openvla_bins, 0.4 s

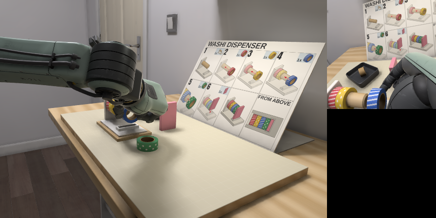R -81 8 642, -43 44 79, 84 -12 52, 27, tips 19 25 149, 20 87 150, 8 54 76, -13 51 68. Camera 263, 3 -96 -27

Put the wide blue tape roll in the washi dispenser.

115 123 149 128 130 127 26 128 128 128 128 128 128 128 128 128 128 128 128
